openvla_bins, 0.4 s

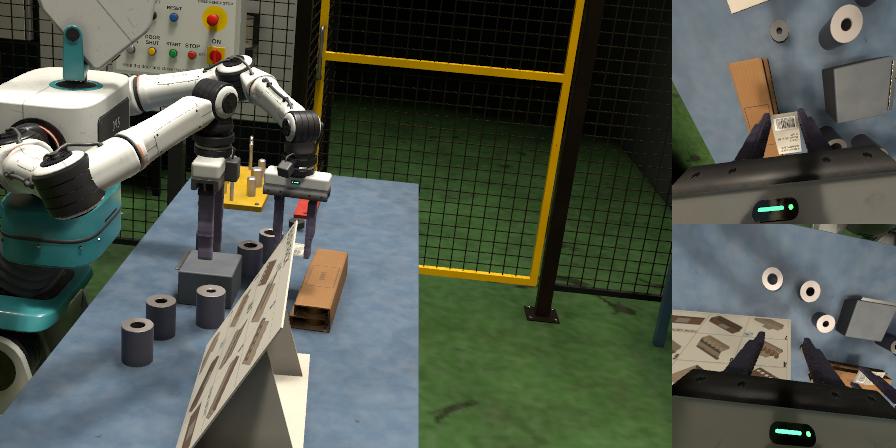R -220 35 1624, -8 94 34, 7 -34 94, 70. L -89 52 1889, -9 93 35, -99 -13 11, 50. Base. Camera 825, 8 -94 -34

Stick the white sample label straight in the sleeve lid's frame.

128 128 128 128 128 128 140 129 131 129 129 125 128 97 128 128 128
